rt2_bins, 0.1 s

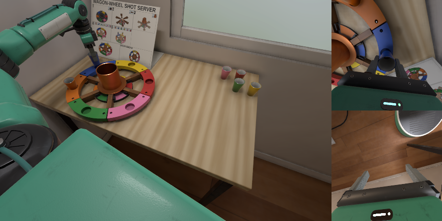R 337 -469 968, 0 0 -100, 0 100 0, 110. L 530 724 895, 1 0 -100, 50 87 0, 46. Base. Head 32 50. Camera 118 41 1317, 54 33 -77, 52 -85 0

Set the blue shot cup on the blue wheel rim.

0 128 128 128 128 128 128 0 127 127 122 128 128 128 172 128 128 128 128 128
